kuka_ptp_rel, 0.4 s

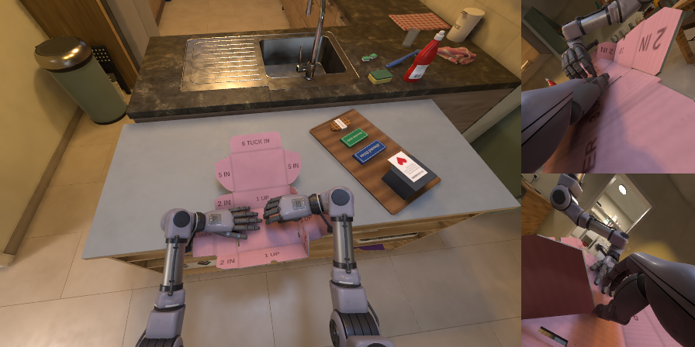R joints 17 -2 94 68 -102 -76, 470 -48 870, 2 51 -86, -13 85 50, 34, tips 15 23 124, 23 72 125, 5 72 125, -13 72 122, -33 73 109. L joints 9 1 96 58 -90 -75, 456 92 794, 8 -36 -93, -11 92 -37, 29, tips 56 -104 74, 30 -142 98, 5 -153 103, -20 -143 99, -44 -122 86. Torso joints 451. Base. Head 0 58. Camera 230 0 1550, 53 0 -85, 0 -100 0

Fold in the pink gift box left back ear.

R: PTP_REL {A1 0.09, A2 -0.10, A3 -1.98, A4 -0.41, A5 0.74, A6 -1.82}
R: GRIP(37.6)
R: SET_thumb({thumb_x -0.8, thumb_y -3.7, thumb_z 0.6})
L: PTP_REL {A1 -0.14, A2 3.74, A3 6.70, A4 3.95, A5 -2.98, A6 5.99}
L: GRIP(16.7)
L: SET_index({index_x 0.0, index_y 0.0, index_z -0.1})
L: SET_ring({ring_x -0.3, ring_y -5.0, ring_z -4.7})
